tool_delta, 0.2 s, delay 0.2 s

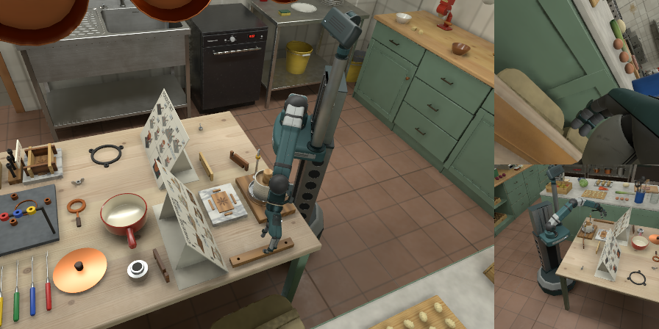R 166 1124 778, -33 94 -6, 19 0 -98, 54, tips 15 12 124, 21 81 125, 4 81 125. Base. Camera 1201, 6 68 73, 100 -8 0

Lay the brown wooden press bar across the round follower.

R517499544500500500501t500499500i500500500m500500500 B500500500
